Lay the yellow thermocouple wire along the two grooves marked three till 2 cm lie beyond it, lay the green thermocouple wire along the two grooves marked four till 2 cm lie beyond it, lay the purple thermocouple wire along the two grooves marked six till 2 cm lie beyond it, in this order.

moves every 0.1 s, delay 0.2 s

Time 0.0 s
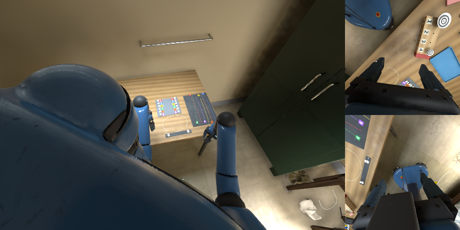C556 R558678323500600500575500434094e552645248 L459690358500600500425500566094e468655282

hold
B502501500
B506502501
B512504502
B518507503
B524509504
B528510504
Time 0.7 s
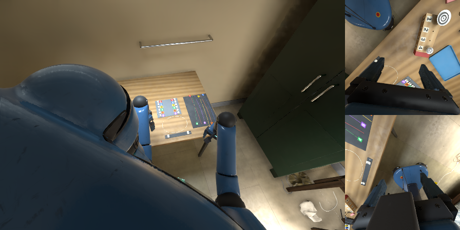C556 R558678324500600501575500434094e552645248 L459690358500600500425500566094e468655282

B532512505
B535513506
B536514506
B537514506
B537514506
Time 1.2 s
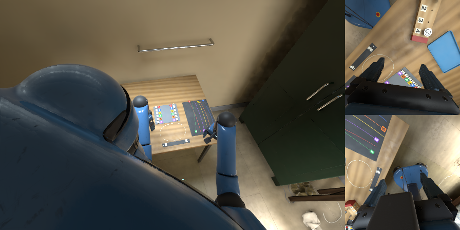C556 R558678324500600500575500434094e552645246 L459690358500600500425500566094e467655280

B536513505
B533512505
B530511505
B525510504
B520508503
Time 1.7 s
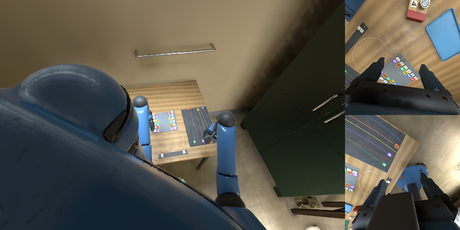C556 R558678323500600500575500434094e551645245 L459690357500600500425500566094e467655279

B515505502
B510503502
R500499498
hold
hold
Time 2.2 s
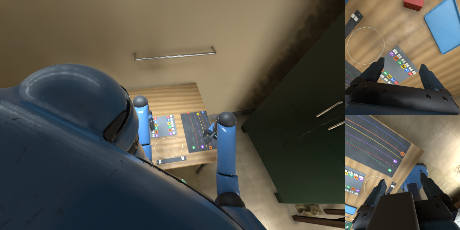C556 R558678323500600500575500434094e552645247 L459690357500600500425500566094e467655281

hold
hold
hold
R506499494502502498500 L509500503500499500460
R512498486505503496500 L520499505500497500460
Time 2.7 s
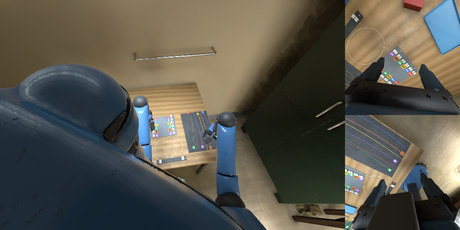C556 R558678323500600500575500434094e552645248 L459690358500600500425500566094e468655282

R520497476508505493500 L533499508500495500460
R528496469510507491500 L543499511500493500500
R536495463514509489500 L551499514500491500462
R541494459517510487500 L557499516500489499500
R542493456518510486500 L560499516500488499500
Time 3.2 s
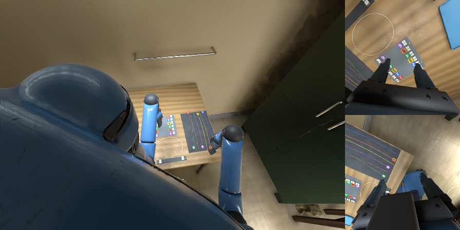C556 R568676312512598514569502428094e553650235 L475690362499600500419500559057e469654285

R542493455519510486500 L560499516500487499500
R542492454521509486500 L559499517501485499500
R540492453521509487500 L559499517501484499500
R535492453522511491500 L559499516500483499500
R529492455522513495500 L559500517500482499500
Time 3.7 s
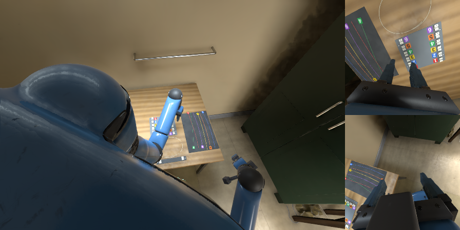C556 R591672288540581542557515419094e546654196 L507690371500600500407500537040e476652298

R523493462521514499500 L559500517500482500500
R517494470519514502500 L558499517500481500500
R512496478514511502500 L554499516500481499500
R508498486509507501500 L548499514501483499500
R505499493505503501500 L537500511501487499500
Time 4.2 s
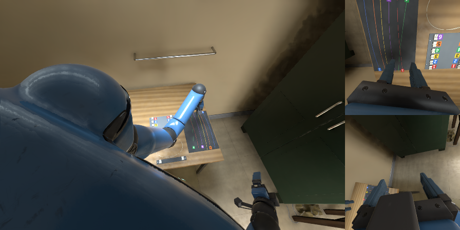C556 R604668267555561557537544418094e523644173 L540690380499600499400499503040e493643314

L526502508500490499500
R500500499 L514507504500494499500
L505509501
L500507500
hold
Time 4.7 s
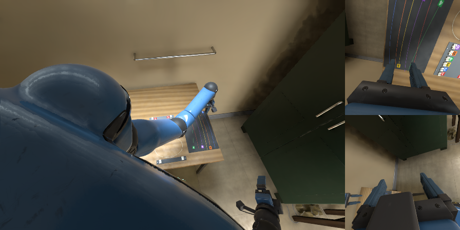C556 R606668264557558559533549420094e516642173 L554692384500600499401499484040e504634322

hold
hold
R500501500
R500505500e501504499 L500504500e500504500
R500512500e501512499 L500512500e500512500
R500519500e500519499 L500519500e500519500
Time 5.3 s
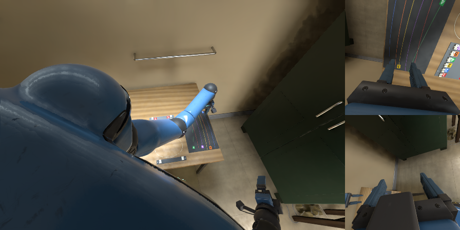C556 R606668264557558559533549420094e516642173 L555693384500600500401500484040e504634322

R500524500e500521499 L500524500e500521500
R500524500e500520499 L500525500e500521500
R500522500e500520499 L500522500e500520500
R500520500e500520499 L500519500e500520500
R500519500e500520499 L500518500e500520500
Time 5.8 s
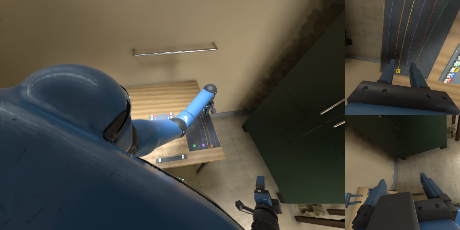C556 R606670264557558559533549420094e516642173 L554695384500600500401500484040e504634322

R500515500e500520499 L500515500e500520500
R500508500e501516500 L500508500e500515500
L500502500
hold
L500500500
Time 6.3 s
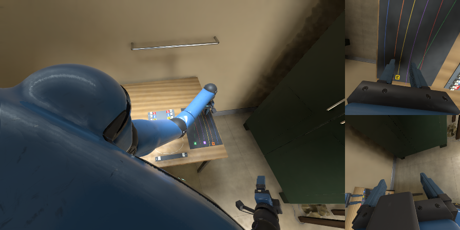C556 R606668264557558559533549420094e517642173 L555693384500600500401500484040e504634322

hold
hold
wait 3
L501504500500500500468
L502509501
L503511501
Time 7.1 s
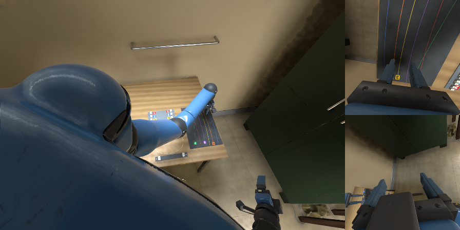C556 R606668264557558559533549420094e517642173 L555693384500600500401500484040e504634322

L503510501501500500500
L502509501
L501509500
L501508500
L500507500
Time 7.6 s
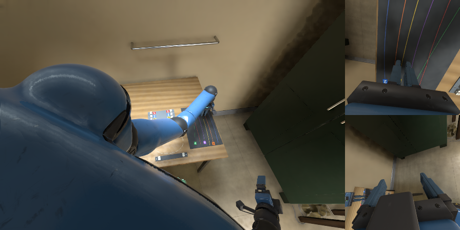C556 R606668264557558559533549420094e516642173 L556698385500600500401500484007e506633323

L500506500
L500506500
L500505500
L500504500
L500503500
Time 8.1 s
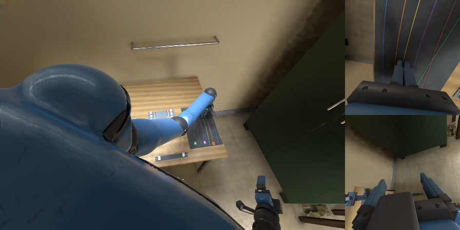C556 R606668264557558559533549420094e517642173 L556702385500600500401500484007e506633323

R500500500
hold
hold
L500503500500500500497
hold
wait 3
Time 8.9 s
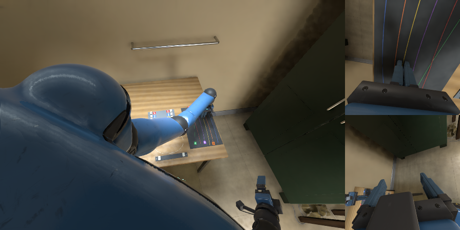C556 R606668264557558559533549420094e517642173 L556703385500600500401500484007e506632324

hold
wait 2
L500493500499500500500
L500482499497500500500
L500471500496500499500
L499465499495500499500
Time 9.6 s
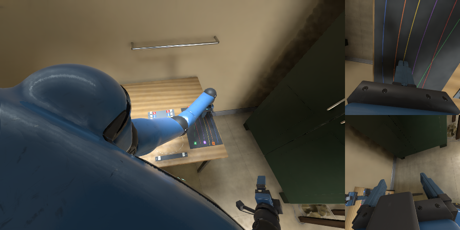C556 R606668264557558559533549420094e517642173 L556702385500600499401500484001e506632324

L496464498495502499500
L491468498495505500500
L482480499496515500500
L475492499498526500500
L470500499500531501500
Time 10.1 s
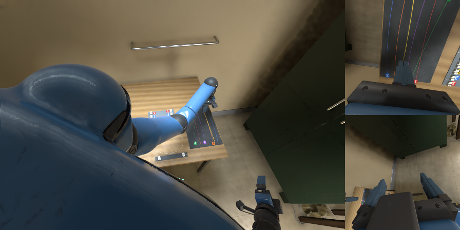C556 R606668264557558559533549420094e516642173 L554685384501600491401500488001e505631326

L467502499501532500500
L466503499500532500500
L467504499500531501500
L467504500500531501500
L467503500500532500500
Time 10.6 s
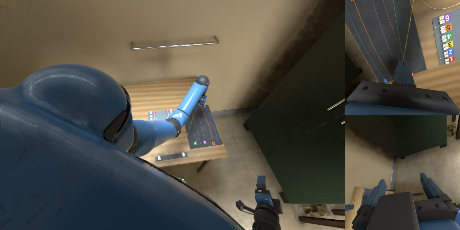C556 R606668264557558559533549420094e516642173 L538683384497600491409501542001e497637322

L467503500500532500500
L467503499500531500500
L468503499500530500500
L470503500500529500500
L477503500500524500500
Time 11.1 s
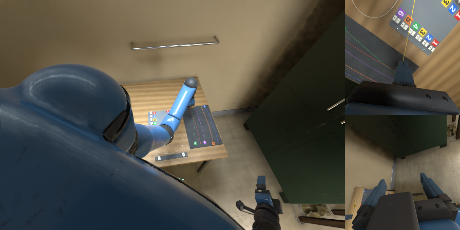C556 R606668264557558559533549420094e516642173 L520685383492600495449500586001e489643317

L484504500500518500500
L491508500
L495511500500502501500
L499507500
L500502500
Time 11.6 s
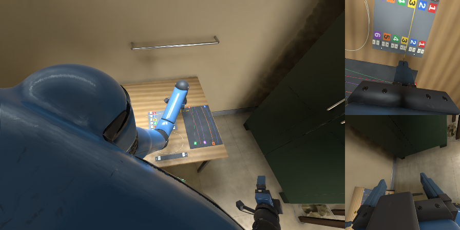C556 R606668264557558559533549420094e517642173 L509688383492600498484500599001e483646313

L500500500501500500500
hold
hold
hold
hold
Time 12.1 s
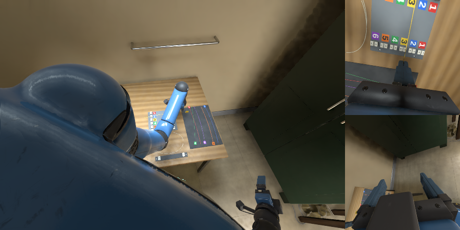C556 R606668264557558559533549420094e516642173 L508690383491600499485500599001e483647312

hold
hold
hold
hold
hold
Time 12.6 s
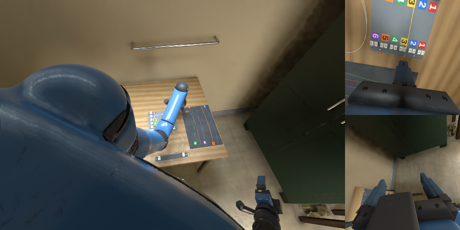C556 R606668264557558559533549420094e516642173 L508690383491600499485500599001e483647312

hold
hold
hold
hold
L502508498499501500500
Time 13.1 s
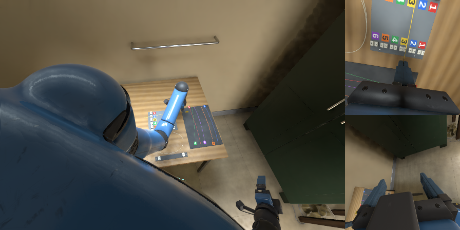C556 R606668264557558559533549420094e516642173 L508690383491600499485500599001e483647312

L504517496499502500500
L503519496
L502517497500501500500
L501514498
L501511500500500498500
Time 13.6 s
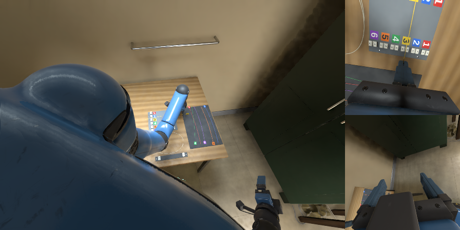C556 R606668264557558559533549420094e516642173 L510695382491600498486500599001e483647311

L500509502501499494500
L500506502502499492500
L500502501501499495500
hold
hold
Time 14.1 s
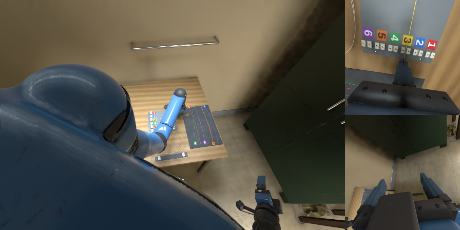C556 R606668264557558559533549420094e516642173 L510701383498600499486500599001e481648309

L500500500
hold
hold
hold
hold
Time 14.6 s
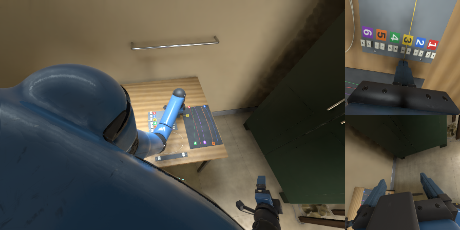C556 R606668264557558559533549420094e516642173 L510702383499600499486501599001e481648309

L500500500
L500500500500500500515
hold
hold
hold
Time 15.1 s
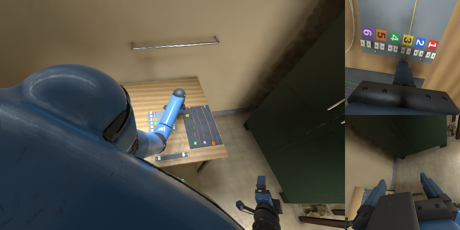C556 R606668264557558559533549420094e516642173 L510702383499600499486501599001e481648309

hold
hold
hold
hold
hold
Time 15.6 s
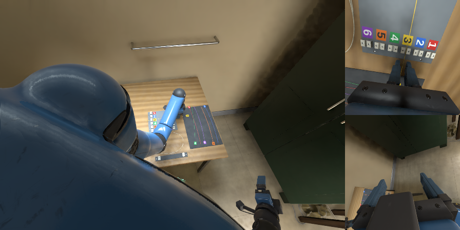C556 R606668264557558559533549420094e516642173 L510702383499600499486501599016e481648309

hold
L500490500
L500480498501500499500
L502474490505501496500
L505472480510503492500
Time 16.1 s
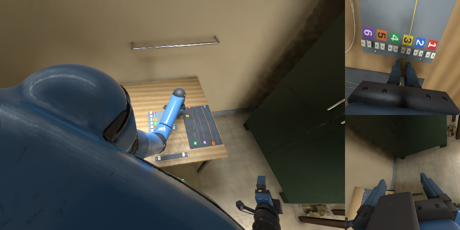C556 R606668264557558559533549420094e516642173 L510700383499600499486501599016e481648309

L510472471517504488500
L512473465522505484500
L513473462525506482500
L513472462526505482500
L511471460526505484500
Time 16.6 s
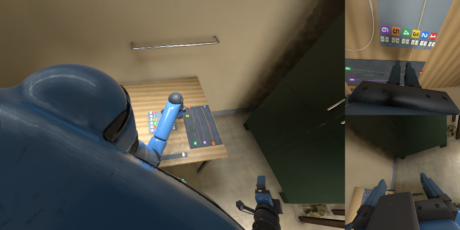C556 R606668264557558559533549420094e516642173 L514685371517596523489479597016e473654288

L508472457525506485500
L504476460522507489500
L501480465519507494500
L500485475515506497500
L500491484510505498500
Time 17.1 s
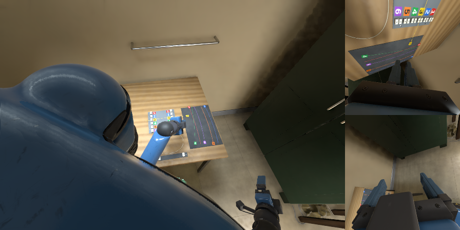C556 R606668264557558559533549420094e516642173 L518671349545568558488440579016e450649249

L500496492
L500499497501501500500
hold
hold
B499502502
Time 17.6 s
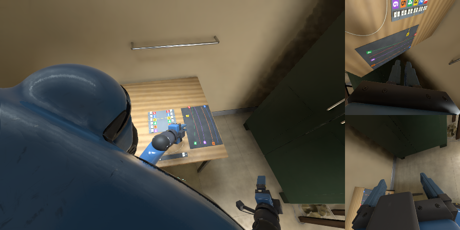C556 R606668264557558559533549420094e516642173 L518666341551557564491429570016e440642240

B498509510
B496518520
B494528530
B492535538
B491541544
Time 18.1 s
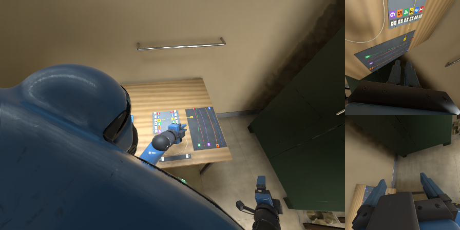C556 R605669265556558559533550420094e516642173 L517666341551557565492429570016e440642241

B490544548
B489546550
B489544550
B490541546
B492536540
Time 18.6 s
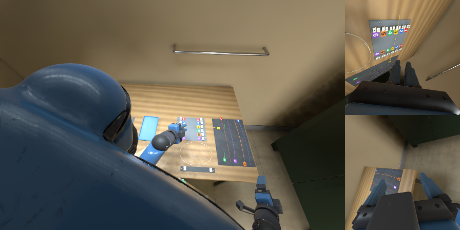C556 R606668264557558559533549420094e518642171 L518666341551557564491429570016e442642240

B493530533
B495522524
B498512514
hold
hold
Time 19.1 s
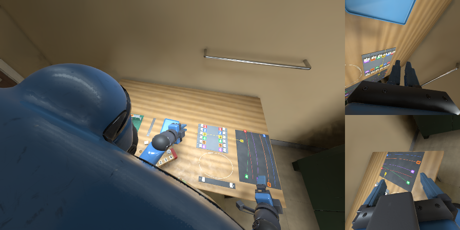C556 R606668264557558559534549419094e518642172 L519666341551557564491429570016e441642240

hold
hold
hold
R500501505501503504460 L504501501502503503484
R504505509502507510460 L513502501505507506500
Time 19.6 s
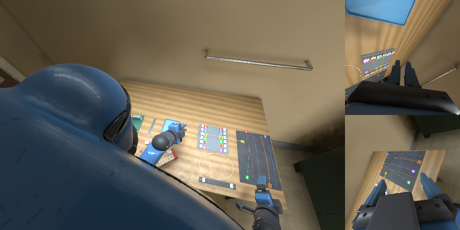C556 R605668264557558559533549420094e516642173 L518666341551557564491429570016e439642241

R508509515503511516460 L523504501509511511500
R509511520504515521460 L529506502512515515500
R508512522505520524469 L535507502514519517500
R507512522505523525500 L540508503516521519500
R505511520504524525500 L546509503517522520500
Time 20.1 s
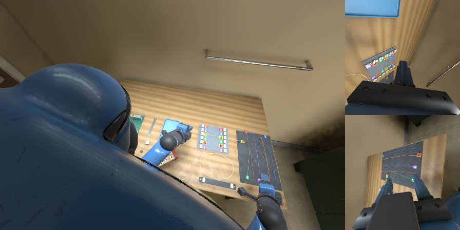C556 R609672272551569552502559419050e526648180 L529668342553557563519420557000e439646250

R505511518503525525500 L552510502517523519500
R504512517502526524500 L557511502517523518500
R503512517501527523500 L558511503517522518500
R502511516500529521500 L559511503517522518500
R502510515498530520500 L560512502517523517500
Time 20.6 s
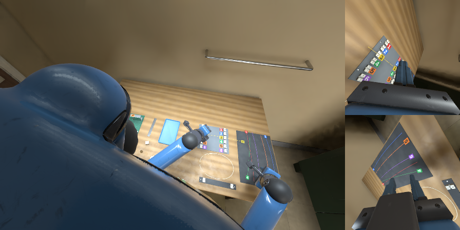C556 R611679282535587536440550437040e544654199 L557674343557557559563424512000e452653268

R502510515497530519500 L560512502517522515500
R501510515497530517500 L560511503516521514500
R501510515496531516500 L559511503517521514500
R502510515495532515500 L559511502517522514500
R502509515494531512500 L559512502518522514500
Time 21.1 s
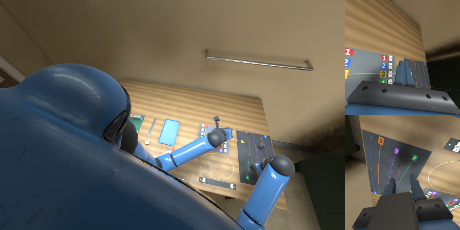C556 R612685290517597516403520483040e557654217 L590680345563557553578451461000e477654281

R502508514494529510500 L557511503518521513500
R502507511495523508500 L549510503516518512500
R501507507496517505500 L541508502514516510500
R500509503498509502500 L530507501510512507500
R500510502 L520507501507508504500
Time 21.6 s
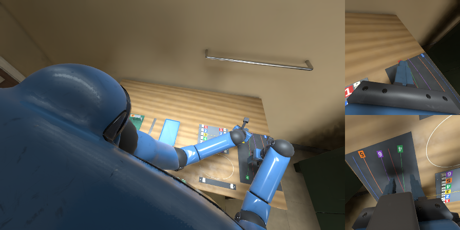C556 R613690298501600501406501533040e567649232 L620687346567558547563489423000e504646290

R500507500 L509509500503504502500
L503511500501502501500
L500507501
hold
hold
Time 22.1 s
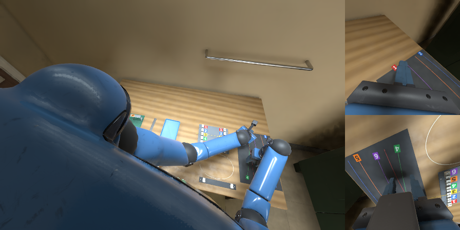C556 R614694298500600500407500538040e569648234 L628692346568557545555500416000e514640294

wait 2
R500505500500500501468 L501504499
R500510500 L502509499
R501511500 L502509499
R501510500 L501508499500499500500
R500509500 L501507499
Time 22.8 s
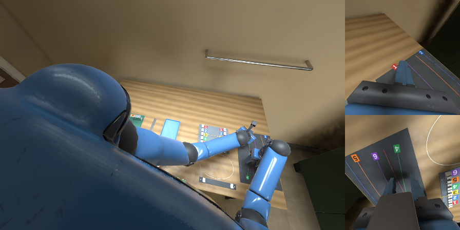C556 R614696298499600500407500537040e569648234 L629694346568557545555500416000e515640294

R499508500 L501507500
R500507500 L500507500
R500507500 L499506500
R500506500 L500505500
R500505500 L500504500
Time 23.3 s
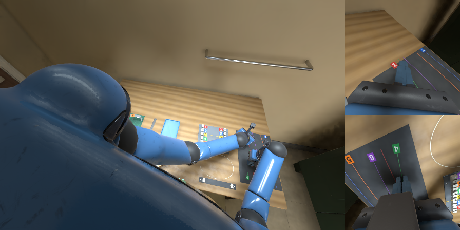C556 R614701299499600500407499537006e569648234 L629698346568557545555500417000e518638294

hold
hold
hold
R500500500500500500497
hold
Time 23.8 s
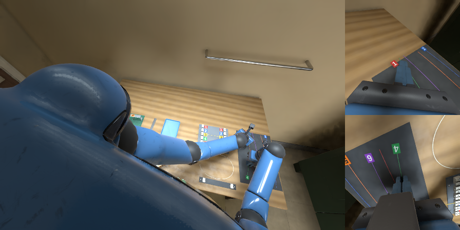C556 R614703299499600500407500537006e568648233 L629700346568557545555500417000e518638295

hold
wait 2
L500500500
hold
hold
R498498494
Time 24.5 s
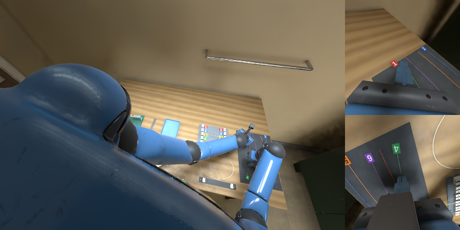C556 R614703299500600500407500537001e568648233 L629700346568557545555500417000e518638295

R496497487499500500500
R494497481
R491498477500501500500
R488498470
R486498465499501500500
R485498463499502500500
